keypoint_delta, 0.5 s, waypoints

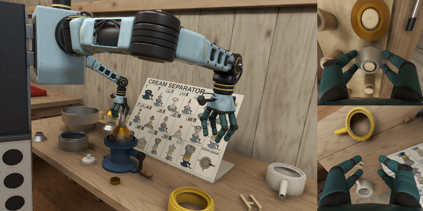R 204 242 716, 0 100 0, -49 0 87, 37, tips 19 -26 132, 19 27 131, -19 26 131, -19 -25 131. L -213 432 1499, 0 100 0, 60 0 80, 53, tips 19 34 131, 19 -35 131, -19 -36 131, -19 35 131. Base. Camera 473, 2 22 97, 100 -9 0

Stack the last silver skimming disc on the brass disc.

R500500500500500500500500500t500500500i500500500m500500500r500500500 L507436454494499488506500516t500489499i500517497m500517497r500484497 B500500500
